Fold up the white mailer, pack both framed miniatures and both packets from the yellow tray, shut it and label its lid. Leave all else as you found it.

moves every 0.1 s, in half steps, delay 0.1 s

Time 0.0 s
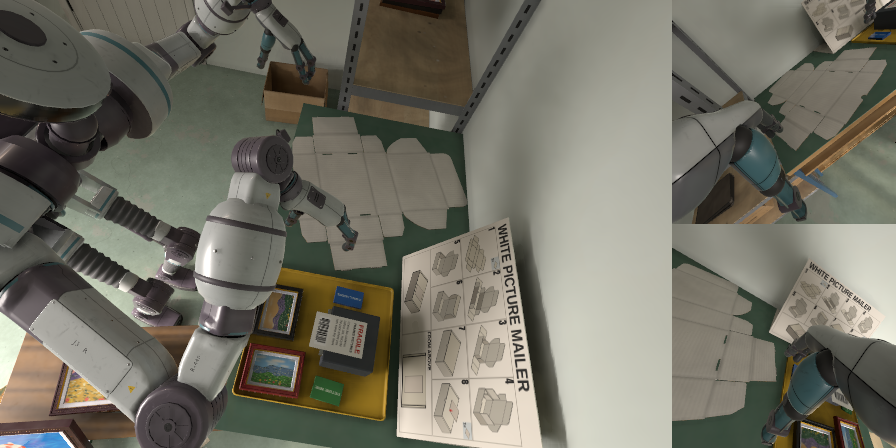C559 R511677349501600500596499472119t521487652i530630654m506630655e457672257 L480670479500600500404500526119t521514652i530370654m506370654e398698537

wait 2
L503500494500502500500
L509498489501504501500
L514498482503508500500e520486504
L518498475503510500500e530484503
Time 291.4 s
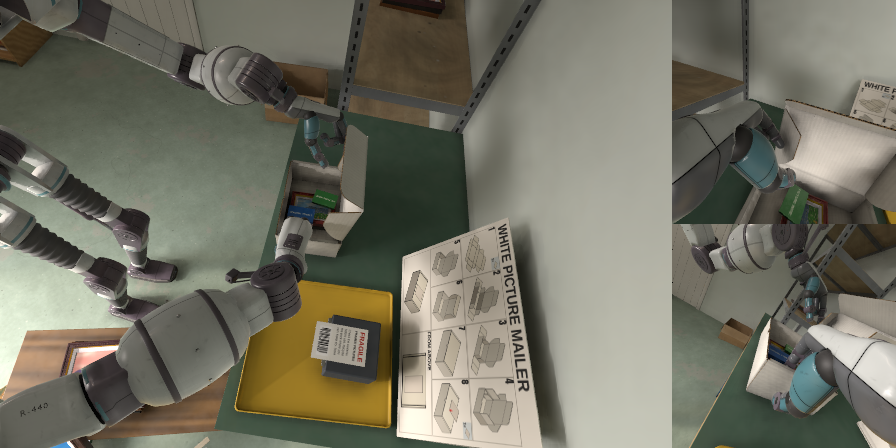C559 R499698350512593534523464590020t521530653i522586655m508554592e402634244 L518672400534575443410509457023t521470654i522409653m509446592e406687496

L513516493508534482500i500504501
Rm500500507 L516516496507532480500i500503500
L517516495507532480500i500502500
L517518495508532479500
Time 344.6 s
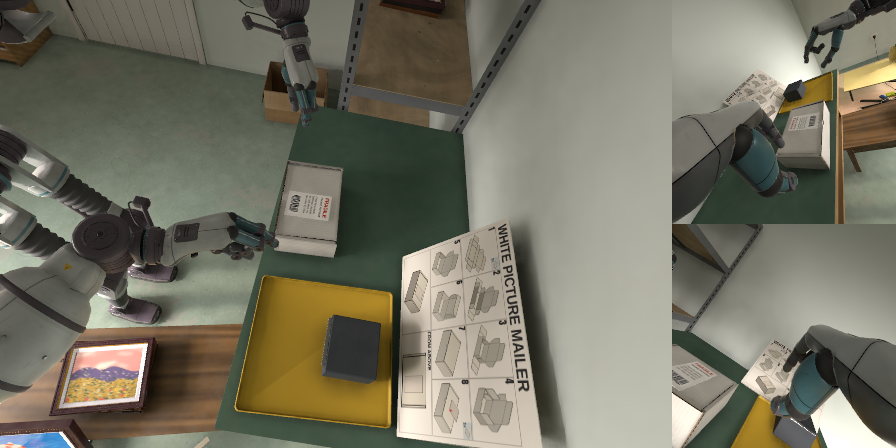C559 R479659327570571507570429507031t521523654i522593655m509554593e360636224 L495662427508598484457517588031t521477653i522406654m509445593e404617542

hold
hold
hold
hold
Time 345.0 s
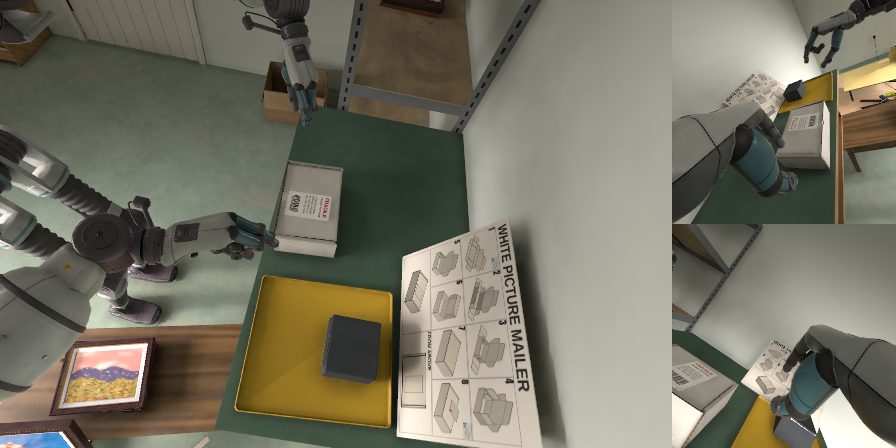C559 R479659327570571507570429507031t521523654i522593655m509554593e360636224 L495662427508598484457517588031t521477653i522406654m509445593e404617542

done
